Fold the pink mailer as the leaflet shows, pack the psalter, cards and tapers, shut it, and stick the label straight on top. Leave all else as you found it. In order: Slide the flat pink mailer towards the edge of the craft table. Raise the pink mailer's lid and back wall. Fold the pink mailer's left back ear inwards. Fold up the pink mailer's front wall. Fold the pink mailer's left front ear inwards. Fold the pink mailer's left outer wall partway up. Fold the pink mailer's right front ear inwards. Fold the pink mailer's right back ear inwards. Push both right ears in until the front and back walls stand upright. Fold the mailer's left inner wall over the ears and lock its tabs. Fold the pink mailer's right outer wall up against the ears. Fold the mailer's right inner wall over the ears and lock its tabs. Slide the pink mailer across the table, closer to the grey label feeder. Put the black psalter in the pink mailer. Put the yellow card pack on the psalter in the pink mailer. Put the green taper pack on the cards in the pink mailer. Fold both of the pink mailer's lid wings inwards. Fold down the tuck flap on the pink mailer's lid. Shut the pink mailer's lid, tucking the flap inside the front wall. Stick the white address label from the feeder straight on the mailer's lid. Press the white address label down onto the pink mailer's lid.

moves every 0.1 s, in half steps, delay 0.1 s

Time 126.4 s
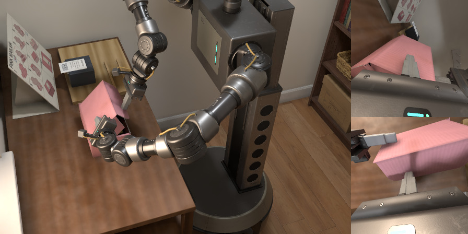C544 R450796564461591486467500594000e456694616 L427797552467525591551424540000e508746475

R478528494 L508510504
R486516495
hold
L504504502
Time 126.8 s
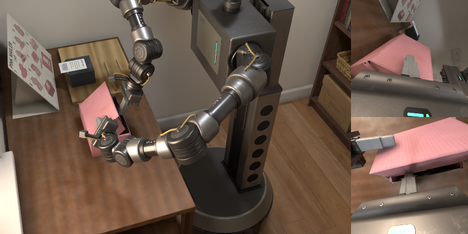C544 R447800563461591486467500594000e454699616 L428798553467525591551424540000e508747475

hold
R497502500 L506506501
R503514500 L510510503499500498500
R508526501e491528495 L516516501
R512534503500498500500e484544495 L520520503
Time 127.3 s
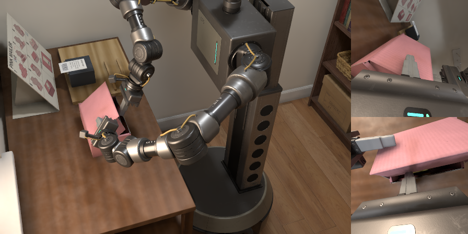C544 R448802563461591486467500594000e453701615 L428798553466526591551424540000e508747474

R512532503e486542495 L520524503
R516520505 L516526505
R522504509 L515524503
R527480519 L514524502
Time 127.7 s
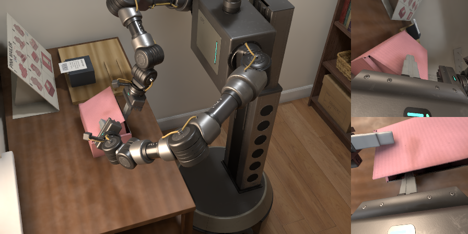C544 R451807564461591486466500594000e452706614 L431802553466525591551424540000e509749474

R528460534 L512526503
R521436557e504432535 L512528503
R505420579e501412560 L510528503
R486414594e490410589 L507526502
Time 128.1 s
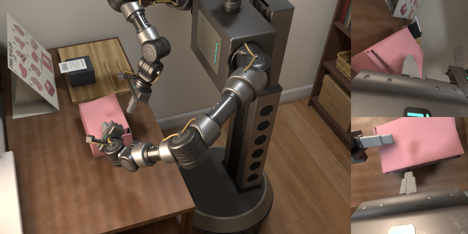C544 R455798572461591485466500594000e452695620 L433806554467525591551424540000e510751474

R469420600502498499515 L505522504
R445448596509480495500 L504514502
R425476586518460491530 L503502500
R411494581524448489500 L504466489
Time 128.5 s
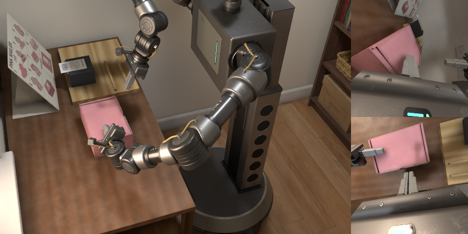C544 R448785590463592485458498591015e445686645 L433808554467525591551424540000e510753475

R409496578524444489523 L506432478497498492500
R413496577521444489500e477514621 L496428478490490480500
R416494578521444489517 L487456490483484462500
R414498579520444490500 L476482498477482450500
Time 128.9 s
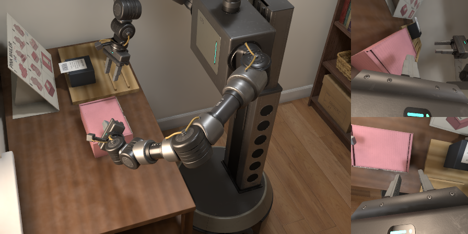C544 R431785606476596489428490568052e439689669 L433798551466532588543422545000e512741471

R411504578519444488514 L468496502473480442500
R410512577516444488500 L466500501472478441500
R413516574515442486512 L466500501472476441500
R416520575512442486500e488532527 L468498502472478441500e432428575
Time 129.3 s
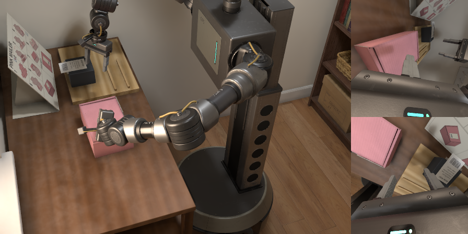C544 R414786621488599493407491535079e438693681 L427797551472559576504422562000e502727479

R416524575511442484512e485540517 L471500502473480445500
R413528577508444484500e482546499 L478500501482486463500
R413530577508444484512e480542475 L491500502491494485500
R415528573509444483500e481538446
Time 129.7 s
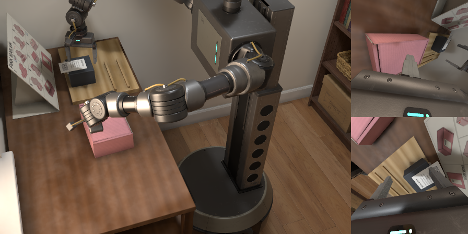C544 R397791637501600497400501497104e435702682 L422797551484576563474435572000e493719490

R422524565509446485500 L503498498
R449514542507464492500
R476506518503482498500 L500500500500500500500
hold
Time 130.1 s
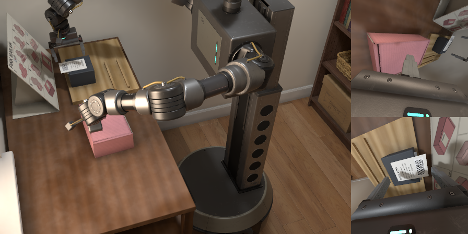C544 R384795647510599503406511468109e432706671 L422797551484576563474436572000e493719490

hold
hold
L500502500
R500500500
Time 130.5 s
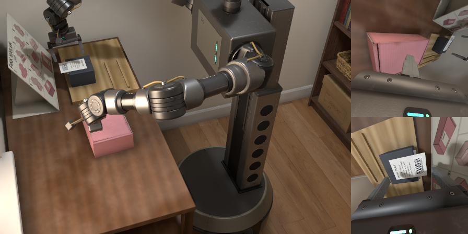C544 R384795648510599504406511467109e432706671 L422797551484576562474436572000e493719490

L500502503
hold
hold
hold
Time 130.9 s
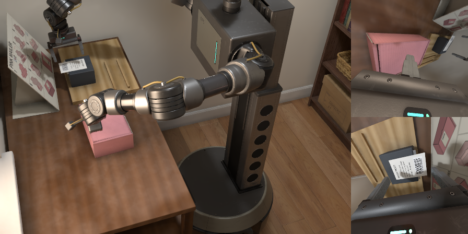C544 R384795648510599504406511467109e432706671 L422797551484576562474436572000e493719491

R502530499502500493500 L500502500
R503558500504500489500
R503570500504500489500
R503556500
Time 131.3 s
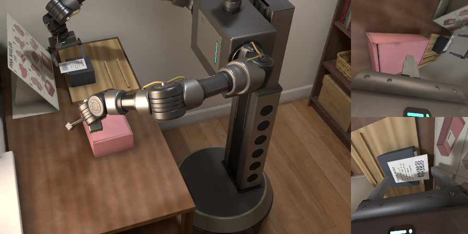C544 R384803648515599506407516468109e431713666 L422797551484576562474436572000e493719491

R507528502e494526502
R511502504500500500500e497512512
R508484504e500496510
R507482502500500500496
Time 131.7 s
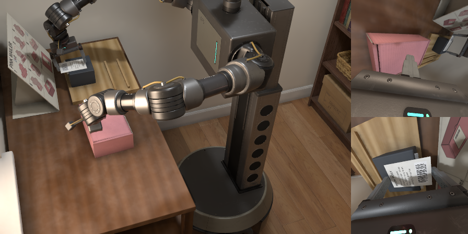C544 R386806648516599506407517468110e430716667 L422797551484577562474436572000e493719491

R504480502
R506482501500500503474
R501488502499500506500
R497494500496500508470
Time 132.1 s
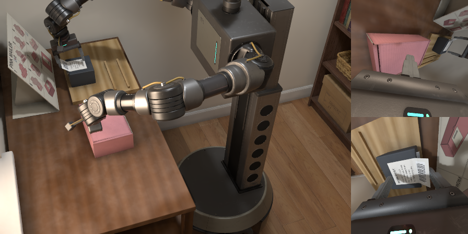C544 R386802648514599506407515468084e431713670 L422797551484576563474436572000e493719491

R493500498496500508500
R493504498495500509470
R492504496497500510500
R493506498496500508471
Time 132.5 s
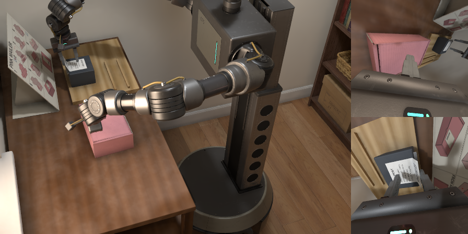C544 R384802647507600503406507467041e431712675 L422797551484576563474436572000e493719491

R490506497498500507500
R490506497496500505472
R488504494498500507500
R489500496496500508500
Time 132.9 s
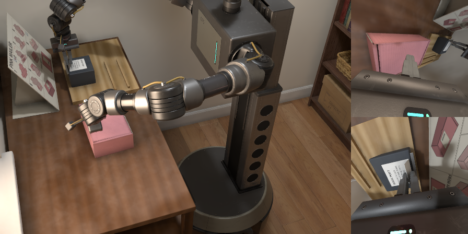C544 R382803646501600501406501467000e431712677 L422798551484576563474436572000e493719491

R499502498
R498496501
R500488500
R503482500
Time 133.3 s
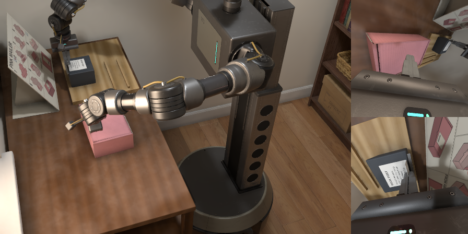C544 R381802647500600500406500467000e431712678 L422797551484577562474436572000e493719491

R506472501
R509468505
R512462506
R514460505
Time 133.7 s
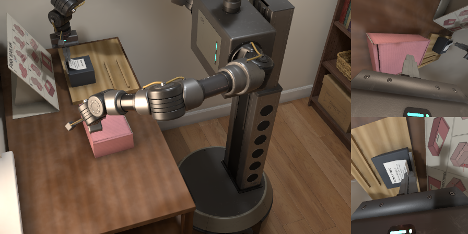C544 R383796647500600500406500467000e433708680 L422797551484576563474436572000e493719491

R512450503
R514440505
R511426504
R511424504
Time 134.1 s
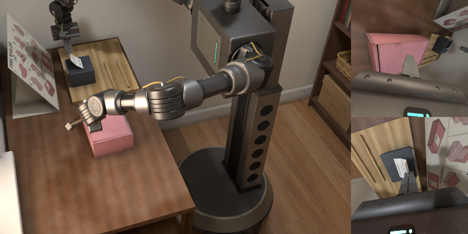C544 R385785648500600500406500467000e435700683 L422797551484576563474436572000e493719491

R506446501
hold
hold
hold
